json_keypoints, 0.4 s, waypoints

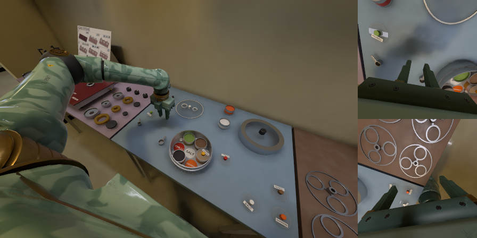R 339 -401 178, -1 0 -100, -82 -58 1, 110. L 479 334 94, -1 1 -100, 0 -100 -1, 32. Base. Camera 128 40 553, 59 34 -73, 50 -87 0
{"right": {"points": [340.0, -400.3, 298.1, 392.3, -363.2, 177.6, 286.0, -438.0, 178.5]}, "left": {"points": [480.1, 333.1, 214.0, 478.9, 307.8, 93.8, 478.8, 360.1, 94.2]}, "base": [0.0, 0.0, 0.000]}

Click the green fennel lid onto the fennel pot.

{"left": {"points": [516.3, 458.3, 187.7, 515.5, 433.7, 67.4, 515.4, 486.0, 68.0]}}
